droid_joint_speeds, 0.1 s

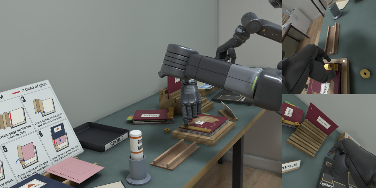R joints 107 77 -70 122 -101 86 -135, 455 -328 193, 1 0 -100, 100 0 1, 20, tips 15 22 124, 15 71 125, 6 43 74, -10 40 66, -22 39 60. L joints 113 4 -108 80 113 -113 -169, 456 52 60, 0 0 -100, 48 -88 0, 18, tips 15 -24 124, 15 -71 125, 7 -44 74, -10 -40 66, -21 -39 60. Torso joints 179. Base. Camera -94 1082 495, 57 -78 -26, -82 -57 -6

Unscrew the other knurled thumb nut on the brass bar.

[0.00, 0.00, 0.00, 0.00, 0.00, 0.00, 0.00, 0.79, 0.000, 0.000, 0.000, 0.000, 0.000, 0.000, 0.000, 0.000, 0.000, 0.000, 0.000, 0.000, 0.000, 0.000, 0.000, -0.01, 0.01, 0.00, -0.02, 0.02, -0.01, 0.02, 0.87, 0.000, 0.000, 0.000, 0.000, -0.010, 0.001, 0.000, 0.000, 0.000, 0.000, 0.000, 0.000, 0.000, 0.000, 0.000, 0.000, 0.000, 0.000, 0.00]
